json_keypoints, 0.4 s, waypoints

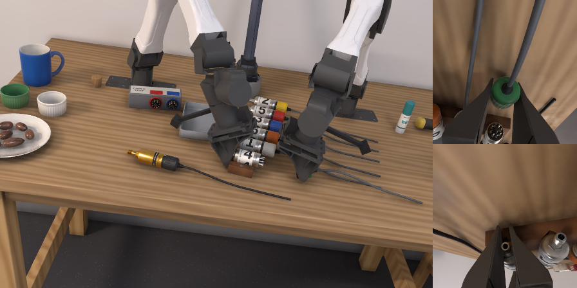R 401 -45 14, 12 48 -87, -98 21 -2, 13. L 426 137 21, -6 -25 -97, 99 -13 -2, 31. Camera 1295 -109 637, -84 3 -55, -4 99 13
{"right": {"points": [387.0, -102.8, 118.1, 417.3, -48.8, 14.0, 385.3, -41.8, 13.5]}, "left": {"points": [433.1, 165.9, 136.9, 451.8, 133.1, 20.1, 401.1, 139.9, 21.3]}}

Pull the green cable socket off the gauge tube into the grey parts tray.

{"right": {"points": [388.0, -102.1, 118.7, 424.8, -50.3, 14.1, 378.1, -40.3, 13.5]}, "left": {"points": [432.7, 167.2, 138.4, 449.1, 133.5, 22.0, 403.3, 139.7, 23.0]}}
